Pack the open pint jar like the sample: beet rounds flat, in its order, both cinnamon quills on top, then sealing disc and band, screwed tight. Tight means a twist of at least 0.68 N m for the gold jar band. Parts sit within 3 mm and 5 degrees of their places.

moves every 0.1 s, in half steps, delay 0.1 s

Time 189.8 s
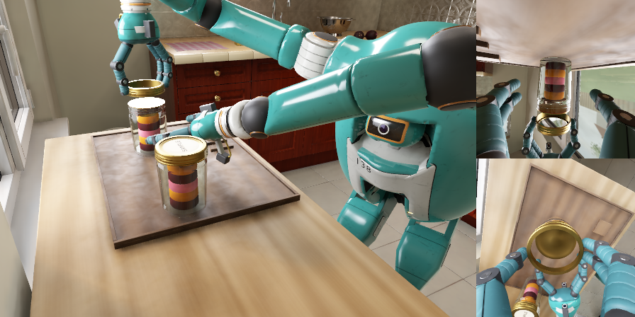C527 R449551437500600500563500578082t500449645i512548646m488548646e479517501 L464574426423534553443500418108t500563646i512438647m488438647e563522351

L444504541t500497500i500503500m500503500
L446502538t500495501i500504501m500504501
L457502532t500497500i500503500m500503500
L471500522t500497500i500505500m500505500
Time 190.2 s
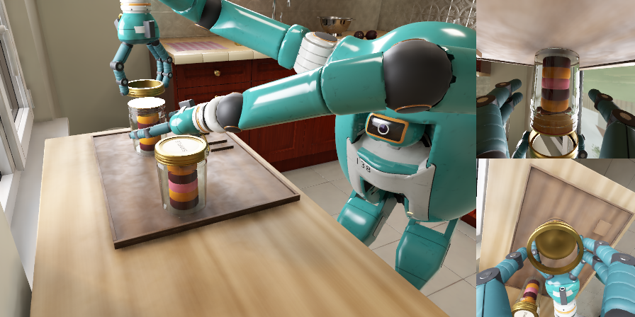C527 R449551437500600500563500578082t500449645i512548646m488548646e479517501 L452575434423534553443500418103t500560646i512440647m488440647e557528363

L484500511t500498499
L492500503
Lt500498500
Lt500496501i500505501m500505501
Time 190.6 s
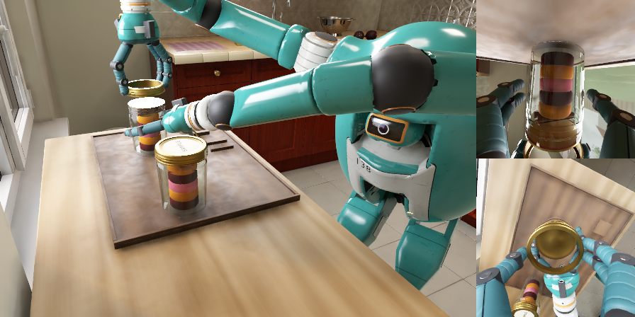C527 R449551437500600500563500578082t500449645i512548646m488548646e479517501 L449575436423534553443500418096t500558646i512444647m488444647e555530369

Lt500499500i500503500m500503500
Lt500497500i500505500m500505500
Lt500497499
Li500504500m500504500
Lt500497500i500505500m500505500
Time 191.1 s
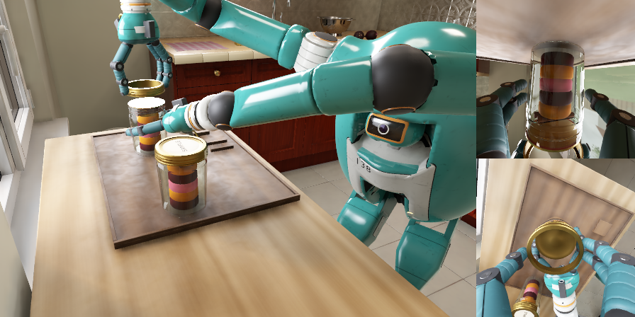C527 R449551437500600500563500578082t500449645i512548646m488548646e479517501 L449575436423534553443500418088t500554646i512449647m488449647e555530369

Lt500497500i500505500m500505500
Lt500496500i500505500m500505500
Lt500496500i500505500m500499500
Lt500496500i500500499m500499500
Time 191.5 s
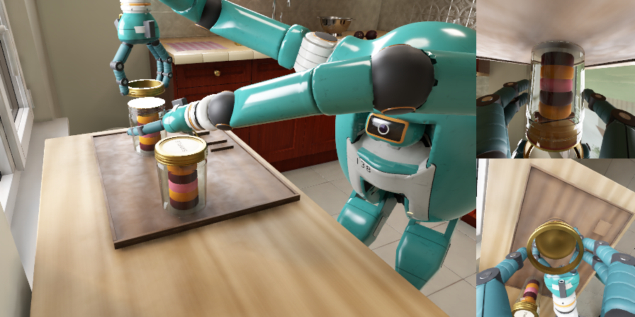C527 R449551437500600500563500578082t500449645i512548646m488548646e479517501 L449575436423534553443500418081t500551645i512453647m488453647e555530369

Lt500495500i500505500m500505500
Lt500484499i500513499m500514499
Lt500475497i500522498m500522498
Lt500473497i500523498m500522498
Lt500471496i500524497m500523497
Lm500523497
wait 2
R500514500
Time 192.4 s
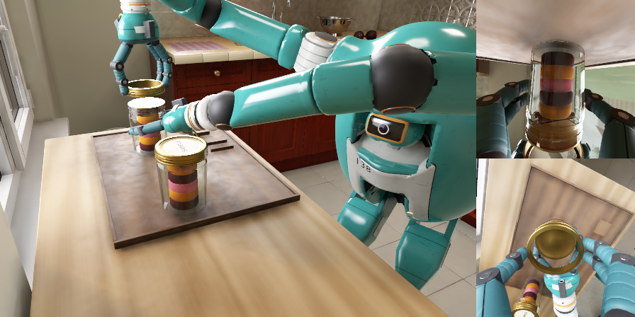C527 R449551437500600500563500578082t500449645i512548646m488548646e479517501 L449575436422534553444500417075t500547645i512455646m488454647e555530369

R502530500
R502534502
R500528500
R500522500
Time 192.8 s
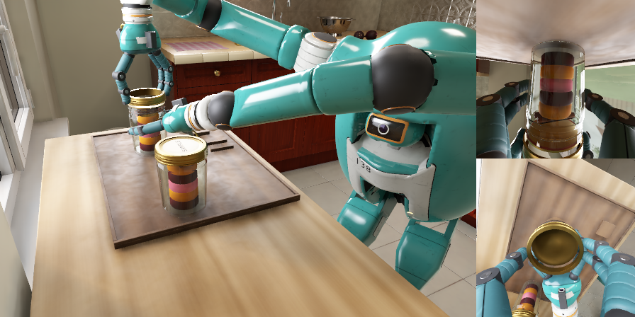C527 R449557437500600500563500578082t500449645i512548646m488548646e479518502 L449575436423534553443500417075t500547645i512455646m488454647e555530369

R500516500
R500510500
R500506500500504500500
R500504500500520500500
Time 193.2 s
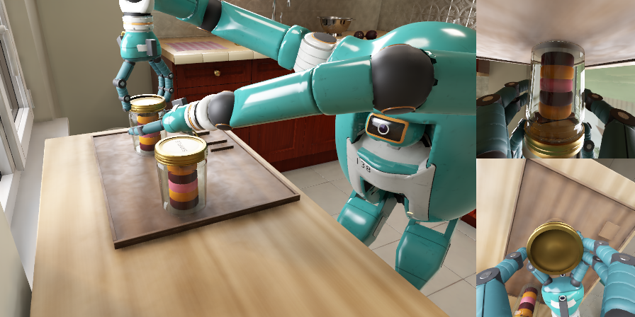C527 R449560437500600500563500577081t500449645i512548646m488548646e479519503 L449575436423534553443500418075t500547645i512455646m488454647e555530369

R500504500500540500500
R500504500500570500500e502494500
R500504500500594500500
R500502500500604500500
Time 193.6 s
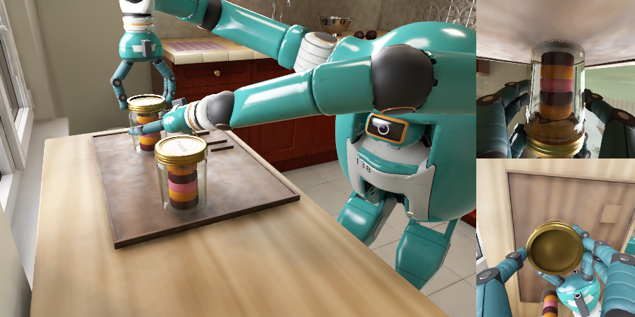C527 R449560437500600500588500547081t500449645i512548646m488548646e479518503 L449575436423534553443500418075t500547645i512455646m488454647e555530369

R500504500500606500500
R500504500500606500500
R500502500500606500500
R500504500500606500500
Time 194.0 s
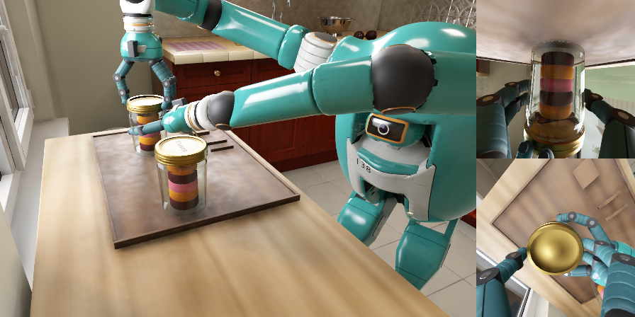C527 R449560437500600500596500471081t500449645i512547646m488548646e479518503 L449575436423534553443500418075t500547645i512455646m488454647e555530369

R500504500500606500500
R500502500500606500500e502494500
R500504500500606498500
R500504500500606500500
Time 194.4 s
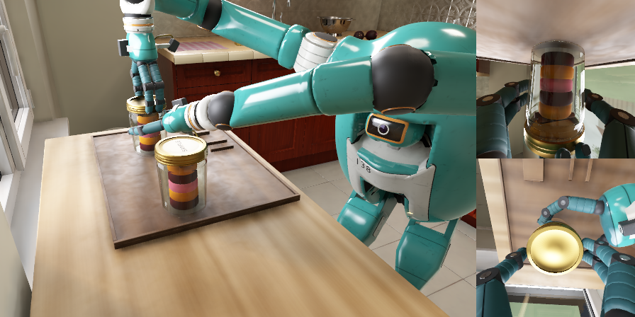C527 R449560436500600500546500411081t500449645i512547646m488548646e479518503 L449575436423534553443500418075t500547645i512455646m488454647e555530369

R500502502500604500500
R500502500500604500500
R500504500500606500500
R500502500500606500500
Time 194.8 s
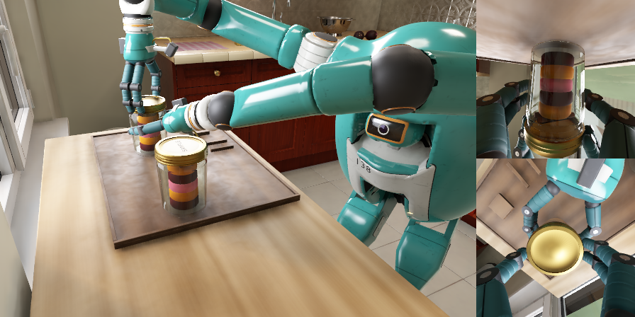C527 R449560436500600500469500405081t500449645i512548646m488548646e479518503 L449575436423534553443500418075t500547645i512455646m488454647e555530369

R500502500500604500500
R500504500500604500500e502494502
R500502500500606500500
R500502500500606500500
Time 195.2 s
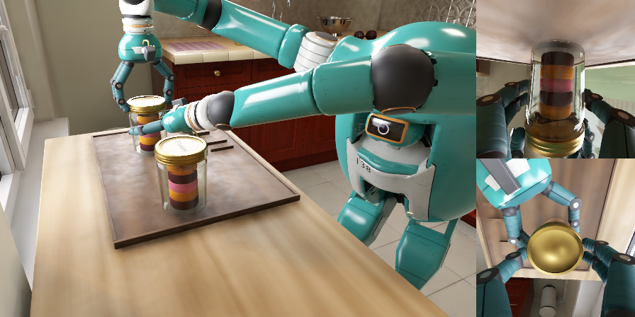C527 R449561437500600500411500455081t500449645i512548646m488548646e479517503 L449575436423534553443500418075t500547645i512455646m488454647e555530369

R500502500500604500500
R500502500498604500500
R500502502498604500500
R500502502500606500500
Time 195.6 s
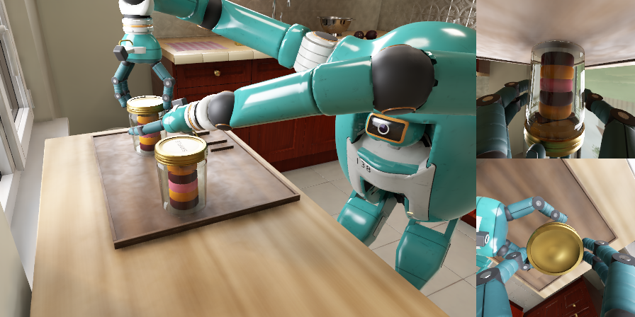C527 R449561437500600500405500532081t500449645i512548646m488548646e479517503 L449575436423534553443500418075t500547645i512455646m488454647e555530369

R500502500500606500500
R500502500500604500500
R500502500500598500500e502494502
R500502500500560500500
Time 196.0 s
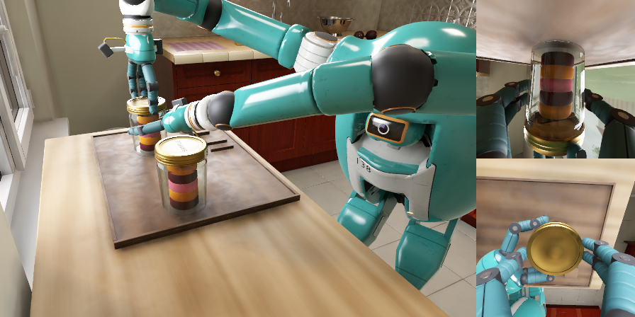C527 R449561437500600500456500590081t500449645i512548646m488548646e479518503 L449575436423534553443500418075t500547645i512455646m488454647e555530369

R500502500500522500500
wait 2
Rt500504500i500498500m500496500
Rt500501500i500499500m500499500
Rt500499500i500501500m500501500
Rt500498500i500502500m500502500
Rt500497500i500504500m500504500
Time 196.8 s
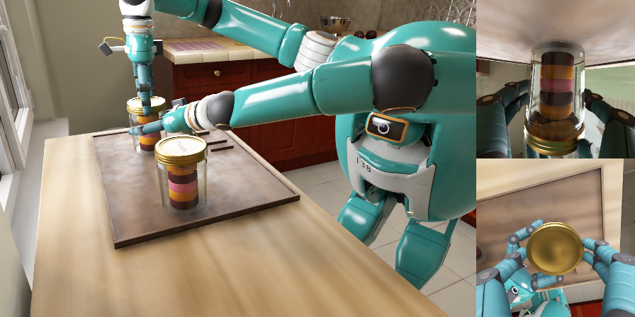C527 R449561437500600500473500596083t500448645i512548646m488549646e480517503 L449575436423534553443500418075t500547645i512455646m488454647e555530369

Rt500496500i500505500m500505500
Ri500505500
Rt500499500i500503500
hold
hold
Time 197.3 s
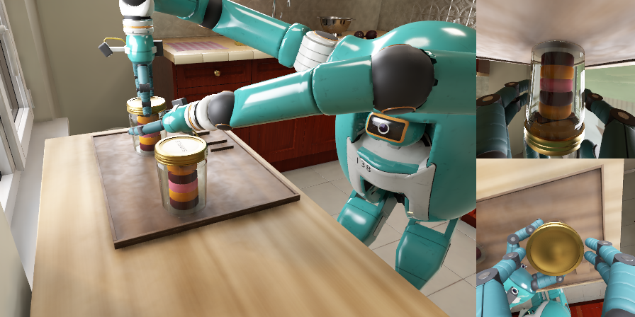C527 R449561437500600500473500596092t500445645i512554646m488554646e480517503 L449575436423534553443500418075t500547645i512455646m488454647e555530369

R500500500500492500500
R500498500500456500500
R500496500500416500500
R500498498500398500500
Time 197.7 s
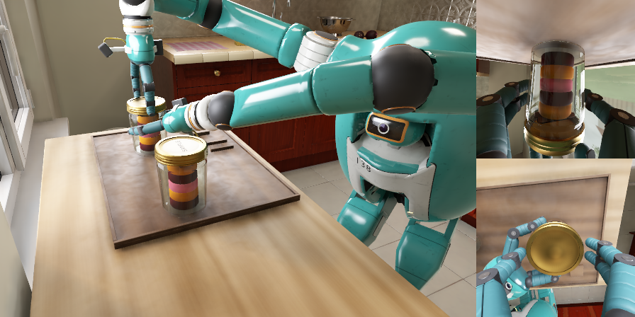C527 R449561437500600500451500587091t500445645i512554646m488554646e480517504 L449575436423534553443500418075t500547645i512455646m488454647e555530369

R500500498500394500500
R500500500500392500500
R500500500500392500500
R502500500500394500500
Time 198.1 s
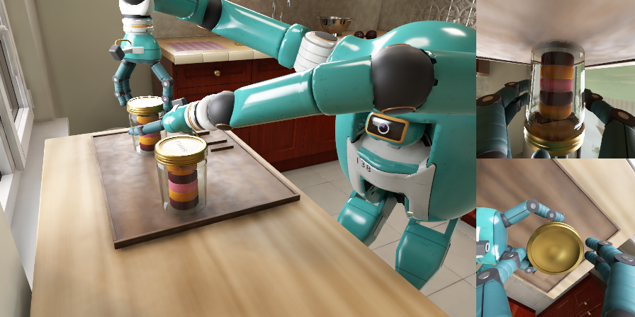C527 R449561437500600500403500526092t500445645i512554646m488554646e479518503 L449575436423534553443500418075t500547645i512455646m488454647e555530369

R502500500502394500500e502494498
R500500500502394500500
R500498498500394500500
R500500500500392500500
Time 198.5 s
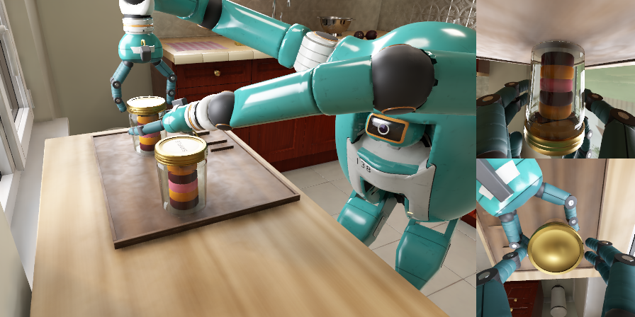C527 R449561436500600500414500448092t500445645i512554646m488554646e479517503 L449575436423534553443500418075t500547645i512455646m488454647e555530369

R500500500500392500500t500502500i500499500m500499500
R500502502500394500500t500506501i500497501m500496501
R502502500500402500500t500505500i500496500m500496500
R502502500500438500500t500504500i500495500m500494500
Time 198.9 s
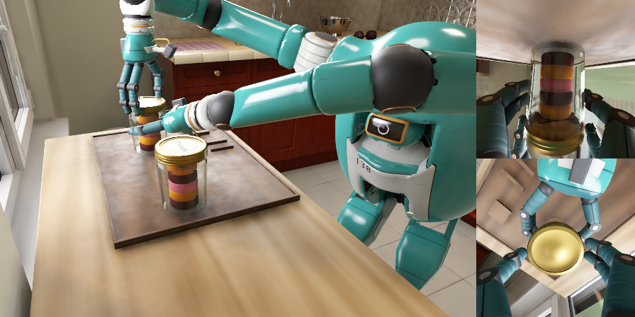C527 R449561437500600500478500402087t500448645i512552647m488552647e479518503 L449575436423534553443500418075t500547645i512455646m488454647e555530369

Rt500499500i500496500m500495500
Rt500497500i500495500m500495500
Ri500495500m500499500
hold
Rt500507500i500496500m500495500
Rt500519500i500488500m500487500
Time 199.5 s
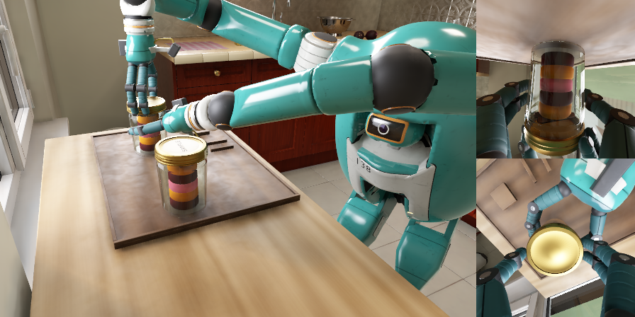C527 R449561436500600500496500400084t500446645i512547647m488549646e479518503 L449575436422534553444500417075t500547645i512455646m488454647e555530369

Rt500529497i500480498m500479498
Rt500529497i500478498m500477498
R498500500500506500500t500529496i500477497m500476497
R498504500500536500500
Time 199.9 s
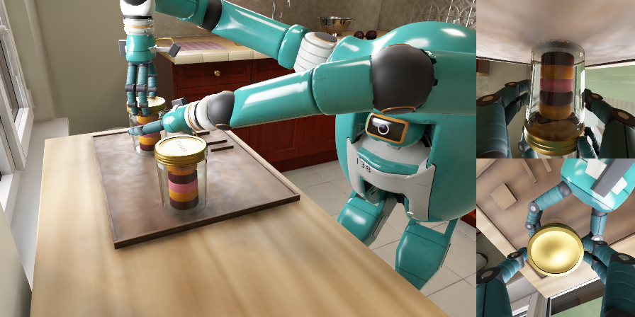C527 R449561436500600500495500400078t500451646i512546647m488547646e479518503 L449575436422534553443500417075t500547645i512455646m488454647e555530369

R498506500500568500500i500477497
R498506500500584500500
R498506500500590500500e502494500
R498506502500590500500
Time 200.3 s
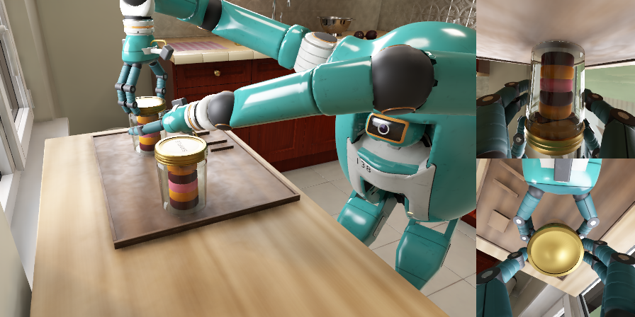C527 R449561436500600500448500415078t500451645i512546646m488547646e479518503 L449575436423534553443500418075t500547645i512455646m488454647e555530369

R498504502500582500500
R498504502500552500500
R500504500500520500500
hold
